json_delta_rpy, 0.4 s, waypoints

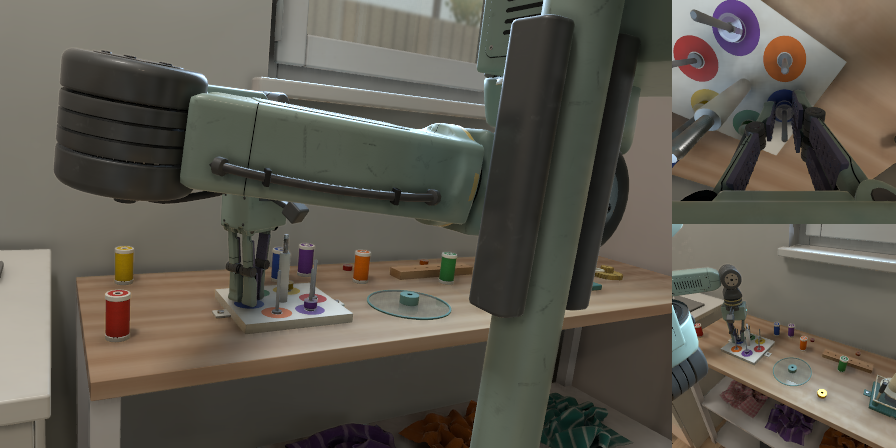R 579 157 36, 0 0 -100, -50 87 0, 18. Base. Camera -125 406 280, 87 -47 -18, -46 -88 9

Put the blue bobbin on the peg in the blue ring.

{"arm": {"position": {"x": -0.2, "y": 0.2, "z": -1.0}, "rotation": {"roll": 0.1, "pitch": -0.1, "yaw": 0.0}, "grip": 0.24}, "base": {"forward": -0.1, "left": -0.2, "turn_left": 0.0}}
